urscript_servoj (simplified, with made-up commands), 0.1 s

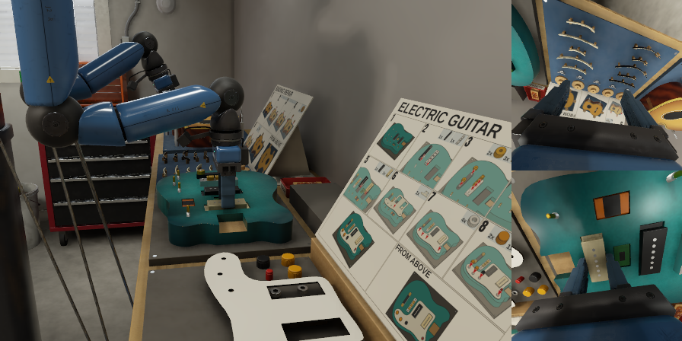R joints -3 -9 111 0 -103 11, 381 -201 942, 0 0 -100, 14 99 0, 35. L joints 21 -21 140 8 -98 -18, 352 286 1056, 37 0 -93, 0 100 0, 94. Torso joints 830. Base. Camera 151 -1036 1260, 32 90 -28, 94 -33 1
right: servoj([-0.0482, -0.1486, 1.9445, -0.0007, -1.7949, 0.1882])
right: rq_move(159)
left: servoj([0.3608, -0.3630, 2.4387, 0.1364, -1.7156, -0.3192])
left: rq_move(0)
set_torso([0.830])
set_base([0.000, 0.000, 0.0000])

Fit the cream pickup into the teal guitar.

right: servoj([-0.0504, -0.1496, 1.9442, -0.0008, -1.7954, 0.1904])
right: rq_move(124)
left: servoj([0.3625, -0.3636, 2.4391, 0.1372, -1.7153, -0.3205])
set_base([0.000, 0.000, 0.0002])
